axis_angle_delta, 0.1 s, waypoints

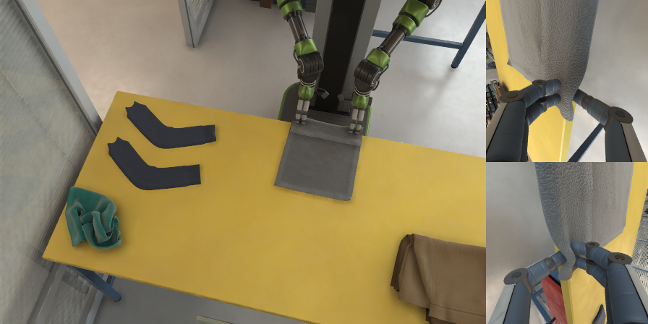R 397 -95 812, 70 0 -71, 71 -1 70, 4, tips 0 -8 140, 12 13 144, -12 14 144. L 398 110 811, 71 0 -71, -71 0 -71, 12, tips 0 13 142, 12 -17 145, -12 -15 144. Base. Camera 1405 -36 2328, -45 -14 -88, -23 97 -3

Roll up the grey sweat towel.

right position: -0.4 0.1 -0.2; rotation: -0.04 -1.00 0.00 6.7; gripper: 1.2; thumb: 0.0 -0.6 0.4; index: 0.0 0.2 0.2; middle: 0.0 0.2 0.2
left position: -0.3 -0.1 -0.2; rotation: -0.05 -1.00 -0.08 6.7; gripper: 2.8; thumb: 0.0 1.1 0.4; index: 0.0 -0.5 0.2; middle: 0.0 -0.7 0.3
base: 0.1 -0.1 0.0
